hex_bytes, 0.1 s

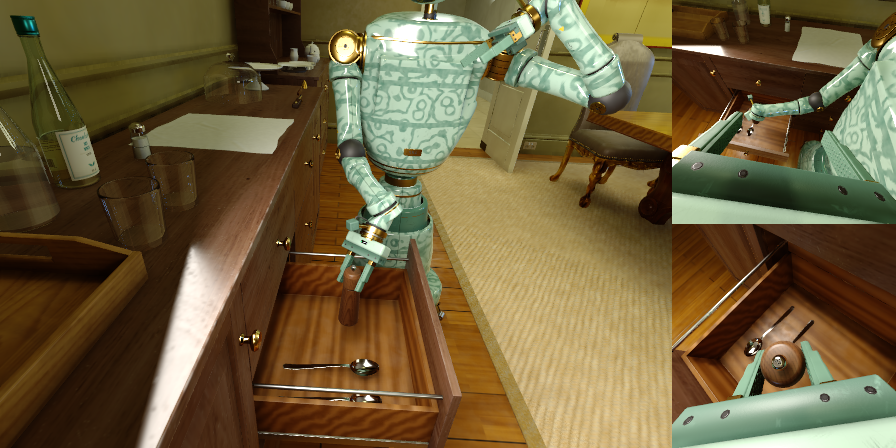R 61 563 699, -39 79 -47, -77 0 64, 47. L 347 55 948, -77 62 -12, -3 15 99, 110. Camera 833, 2 49 87, 100 -4 0

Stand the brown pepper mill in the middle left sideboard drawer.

77F8E78877D47FF829AAA800800800800800800000
